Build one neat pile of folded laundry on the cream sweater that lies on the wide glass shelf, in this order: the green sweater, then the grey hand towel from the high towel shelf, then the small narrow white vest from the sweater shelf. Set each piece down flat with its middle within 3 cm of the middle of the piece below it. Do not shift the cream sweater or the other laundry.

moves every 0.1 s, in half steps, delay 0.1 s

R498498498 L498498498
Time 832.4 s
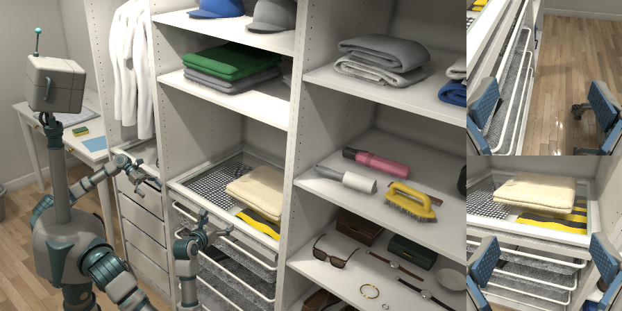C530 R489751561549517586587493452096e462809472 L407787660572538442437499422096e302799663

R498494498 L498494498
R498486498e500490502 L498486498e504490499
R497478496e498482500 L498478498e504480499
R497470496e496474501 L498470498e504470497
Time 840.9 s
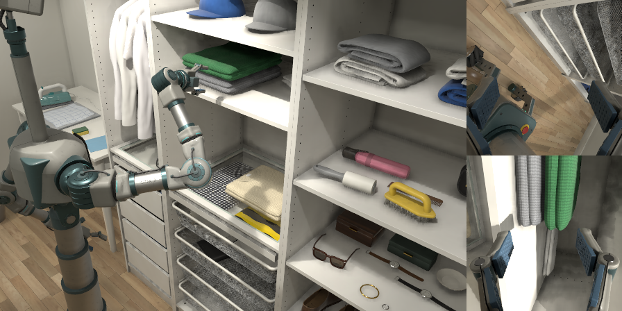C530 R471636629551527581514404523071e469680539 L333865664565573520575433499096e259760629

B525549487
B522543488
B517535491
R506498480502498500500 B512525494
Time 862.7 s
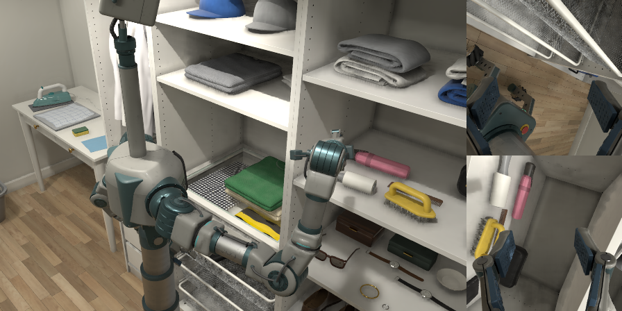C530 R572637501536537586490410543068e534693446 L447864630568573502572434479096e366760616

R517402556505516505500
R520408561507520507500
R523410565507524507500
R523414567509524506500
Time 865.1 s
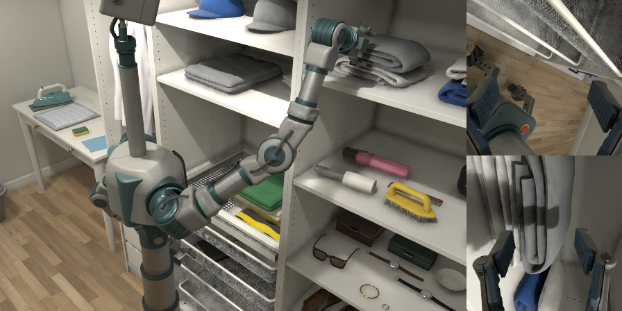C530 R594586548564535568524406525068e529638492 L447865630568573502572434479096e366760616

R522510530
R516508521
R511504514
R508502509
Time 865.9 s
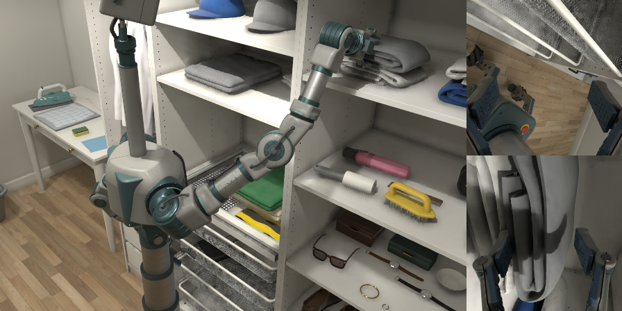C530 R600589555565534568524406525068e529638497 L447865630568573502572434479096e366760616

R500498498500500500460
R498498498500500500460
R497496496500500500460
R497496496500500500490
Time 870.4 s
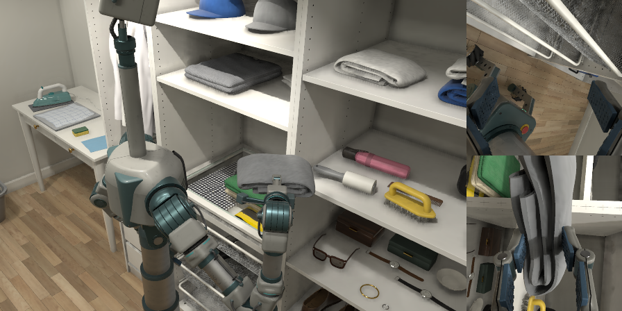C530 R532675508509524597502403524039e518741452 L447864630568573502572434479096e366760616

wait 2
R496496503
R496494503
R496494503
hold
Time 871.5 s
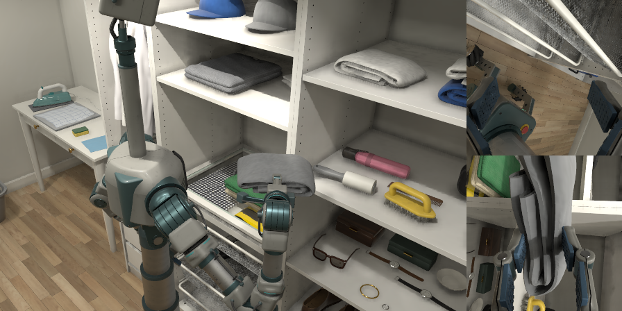C530 R532675509508524597502403524039e517741454 L447864630568573502572434479096e364760618

B491530506
B489538508
B486545510
B484550512
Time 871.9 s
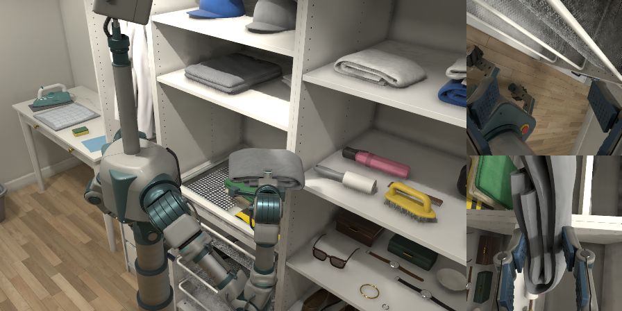C530 R525675519507524597502403524039e511740463 L437864640568573503572434480096e355760625

B482556513
B481559513
B480562514
B479564515
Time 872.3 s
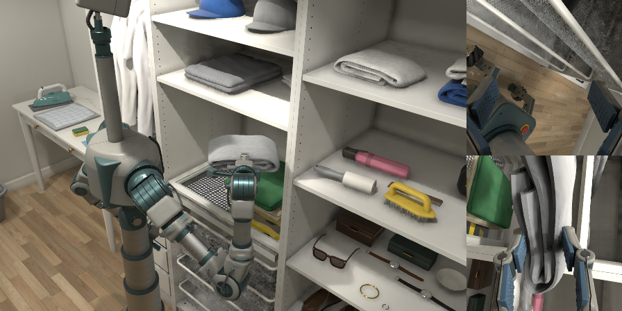C530 R507675543503524597501403524039e497740485 L415864659568573506573434483096e335760640

B478566515
B479565515
B480564514
B481560514
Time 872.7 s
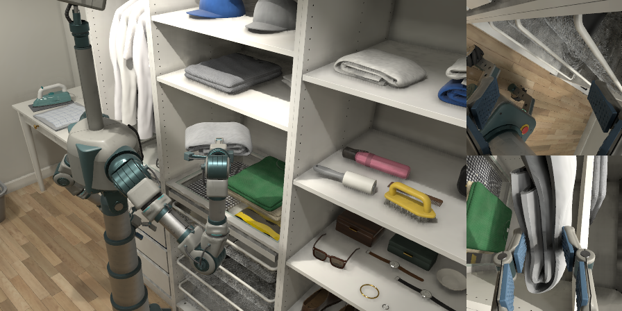C530 R484675572498524597500403524039e474740516 L386865683568573509574434487096e304760662

B482556513
B483551512
B485546510
B488538508
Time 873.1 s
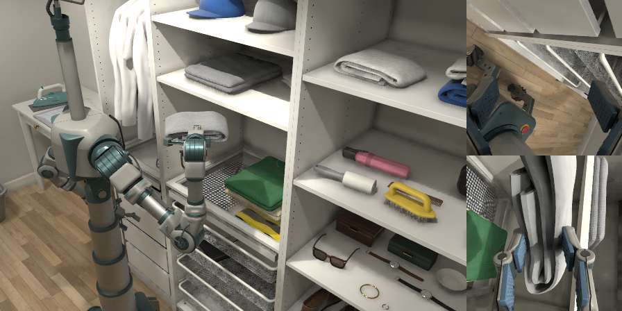C530 R465675593494524597499403524039e458741535 L363865700567573511574433490096e283760675

B491531507
B493523506
B496514503
hold
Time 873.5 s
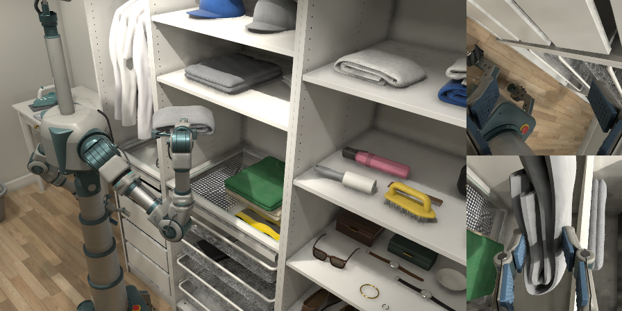C530 R455674603493524597498403524039e450741543 L351865708567573513574433491096e273760680

hold
hold
hold
hold
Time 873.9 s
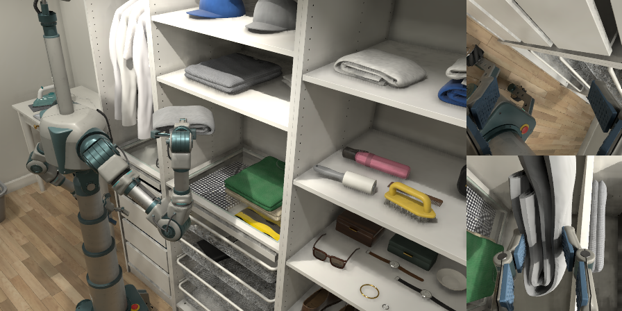C530 R456675602492524597498403524039e451741543 L352864707567573513574434491096e273760680

hold
hold
R494496503
hold
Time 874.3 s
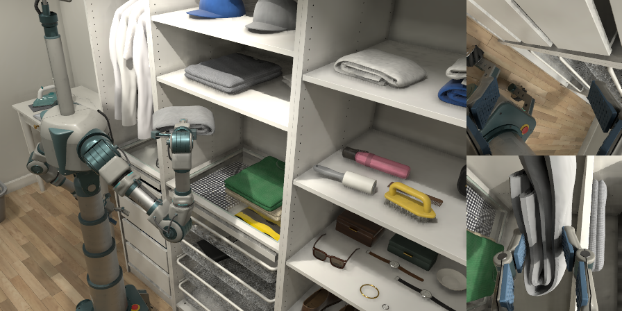C530 R456675602493524597498403524039e451741544 L351864708567573513574434491096e273760681

hold
R514514509502504500500
R535534522502506500500
R553552532500508500500
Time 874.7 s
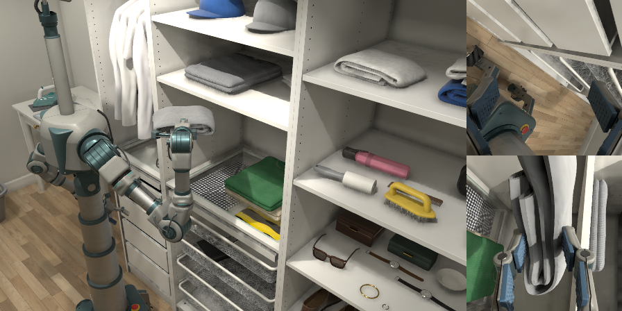C530 R457676603494524597498403524039e450742544 L351864708567573513574434491096e273760681

R563562539500512500500
R565568542500516500500
R567570540500518500500
R564570538500520500500
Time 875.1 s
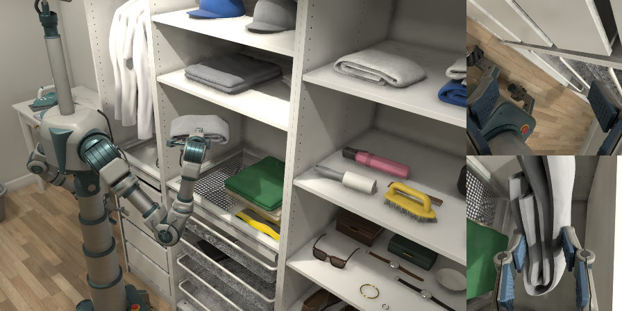C530 R472692613502524597501403524039e441754551 L351865708567573513574434491096e273760681

R564572536500524498500
R564574536502526498500e455540529
R564576536502530500500e454540533
R562576535500534500500e452536534
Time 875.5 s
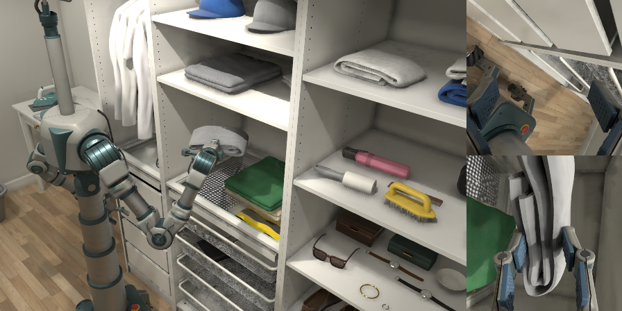C530 R487709622519524595505403523039e432762557 L351865708567573513574434491096e273760681

R559576533500534498500e450532536
R559578533502536498500e447532543 L498498500
R561580531502538500500e448530549
R559576531500538500500e453524554
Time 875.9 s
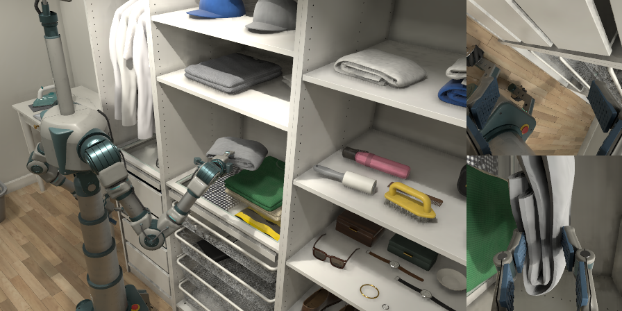C530 R501727629542524588511403522039e421769566 L351865708567573513574434491096e273760681

R560574535500538500500e459518561
R561566539502532498500e474510564
R560556545502524498500e490500563
R559542550500516498500e511490557
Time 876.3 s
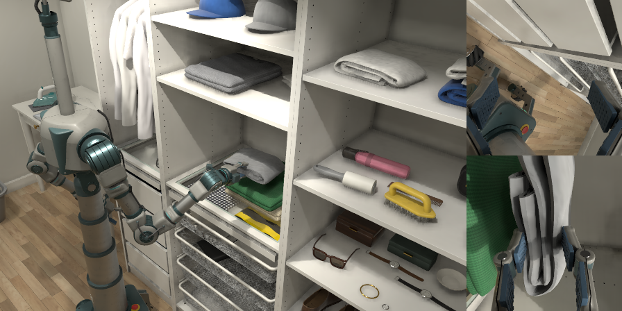C530 R515744638561524575516403518039e416771578 L351865708567573513574434491096e273760681

R557530554500510498500e526484550
R553524555500506500500e535480544
R548522550e535480536
R530524531496500503500e525486522
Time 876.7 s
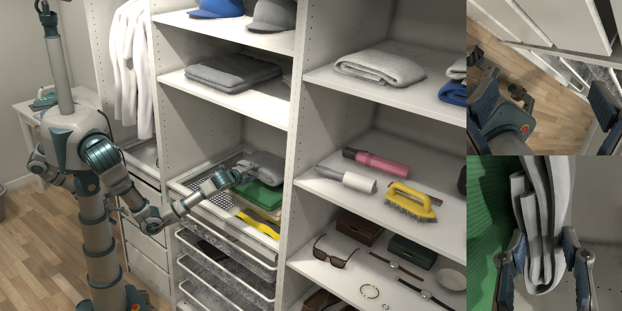C530 R528752650566525571517403518039e422767588 L351865708567573513574434491096e273760680

R511526512495500505500
R500522500495500505500
R500514498496500503500
R502506498
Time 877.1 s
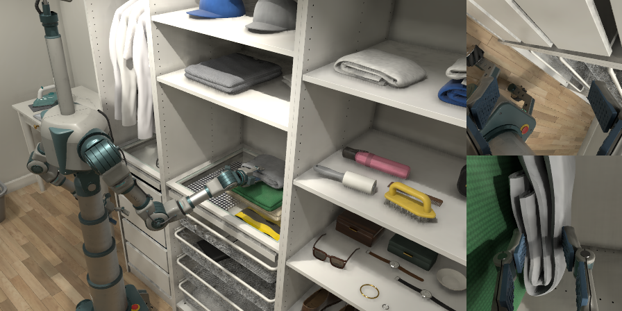C530 R531757653565530570520405522039e424766589 L351865708567573513574434491096e273760680

hold
hold
hold
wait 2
R499496496
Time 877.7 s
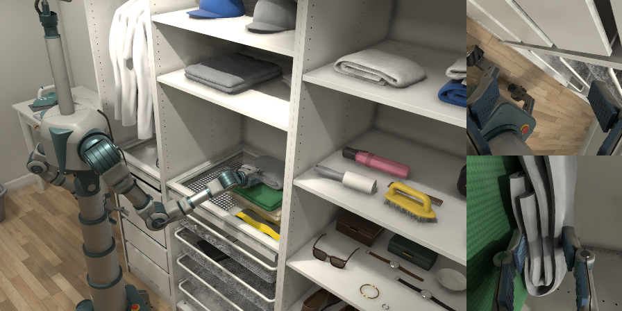C530 R531759653565531570521405523039e424766589 L351865708567573513574434491096e273760680

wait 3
R500496498500500500510
R500494498498500502523
R499490496
R495488495
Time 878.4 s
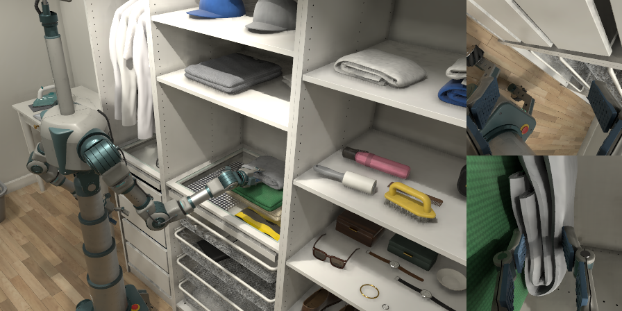C530 R531758653564532569522405524039e425766589 L351865708567573513574434491096e273760680

R482488481500500500500
R467490466e475514485
R461490457
R463488454
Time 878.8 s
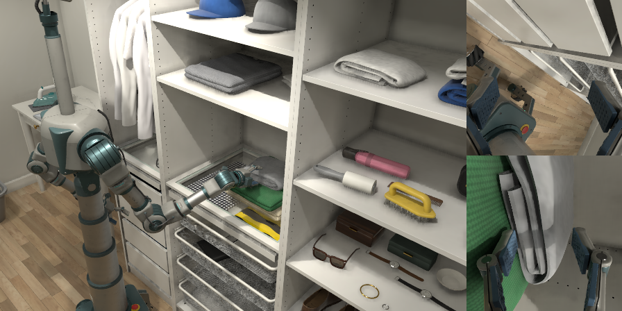C530 R525756647565532569522405524062e420768585 L351865708567573513574434491096e273760680

R467472445502498500500
R471454432504496499500e492508457
R473440424506494499500e501504451
R477432421507492497500e508498447
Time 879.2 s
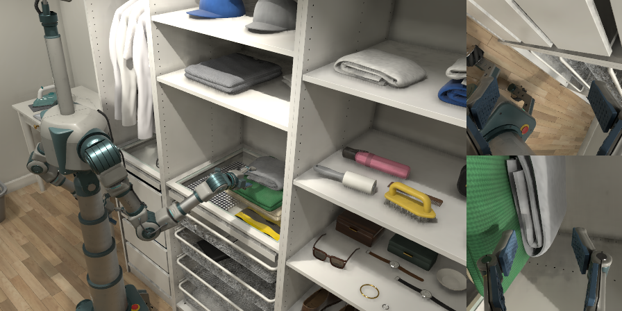C530 R519749636563531571521405522062e417770579 L351865708567573513574434491096e273760680

R479428421507492497500e514494446
R479428423508492498500e516492448
R479428425509494502500e521488453
R480424427509494504500e528484456
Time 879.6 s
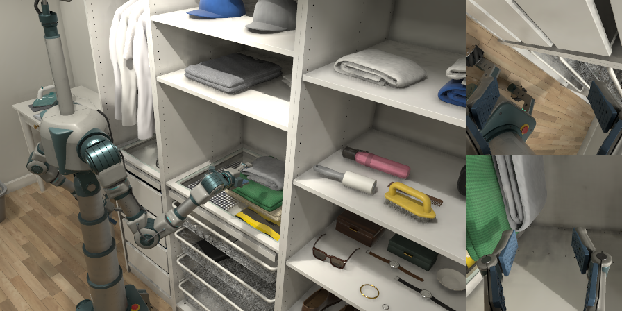C530 R515734619560526576518403518062e419770567 L351865708567573513574434491096e273760680

R480420428510496508500e535478461
R483418432511498512500e542474463
R483416434511500516500e548468466
R484414436512500520503e553462467
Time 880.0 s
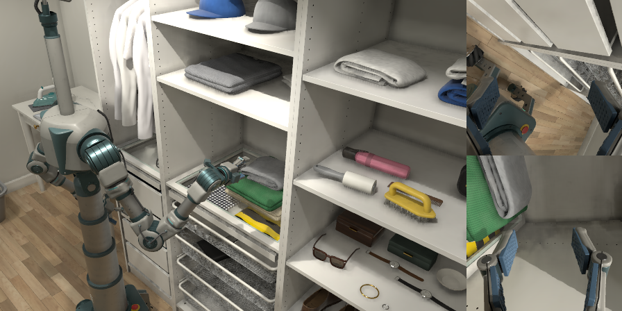C530 R510715602557525579527404510062e429764557 L351865708567573513574434491096e273760681

R484412438513502524503e559452466
R484410440513502526500e560446464
R487410441514504530500e562438463
R487410443514506532500e556430451
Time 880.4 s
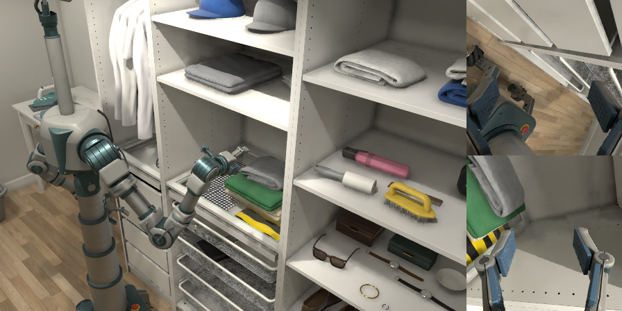C530 R507696589553528580546411500065e442752549 L351865708567573513574434491096e273760680

R487408445512506530500e542422425
R487408445512508530503e530412411
R485408446512508532500e517406407
R484410448512508532500e512408424
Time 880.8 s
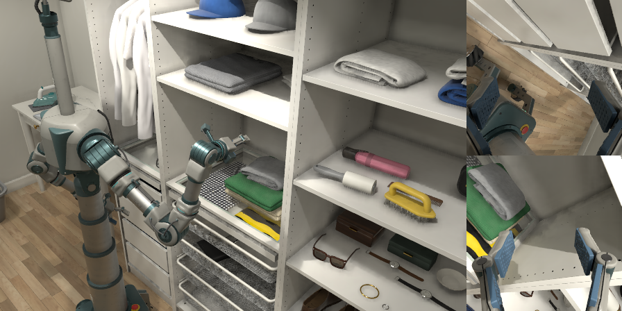C530 R505677577550533580566426489068e449733531 L351864708567573513574434491096e273760680

R487422456511508526500
R490440467508506519500
R493466485504504509500
hold
